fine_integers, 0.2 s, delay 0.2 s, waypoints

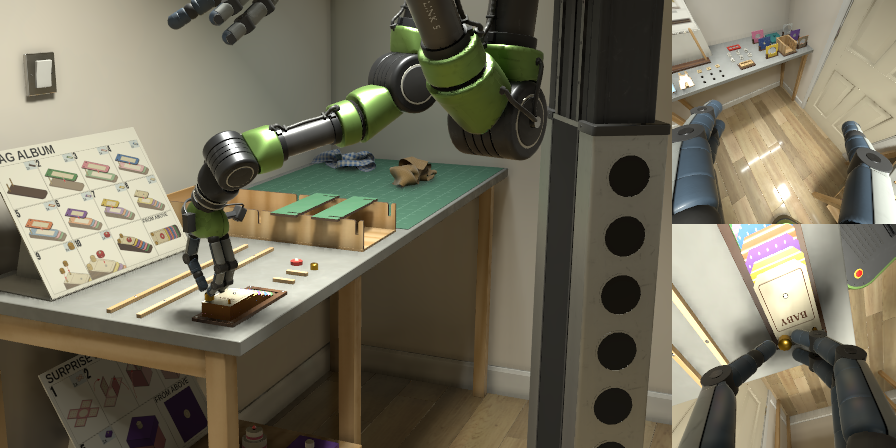R 518 -123 63, -2 1 -100, -70 72 2, 17, tips 0 -17 146, 12 16 146, -12 16 146. L 489 419 523, 76 31 -57, 38 -92 1, 126, tips 0 75 145, 12 -74 147, -12 -74 147. Base. Camera 447 1435 547, -9 -97 -24, -100 10 0
51756,-12339,6264,11710,-28949,-251,1651,0,-1744,14557,1151,1628,14644,-1151,1606,14648,48935,41917,52274,-25882,-5235,-13652,12610,0,7517,14543,1151,-7409,14653,-1151,-7408,14653,0,0,0

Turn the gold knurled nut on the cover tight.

51985,-12279,5650,22430,-21987,-22,1653,0,-1754,14538,1151,1605,14639,-1152,1582,14642,48964,41859,52284,-25947,-5274,-13595,12610,0,7519,14542,1151,-7410,14652,-1152,-7410,14652,32,-32,6
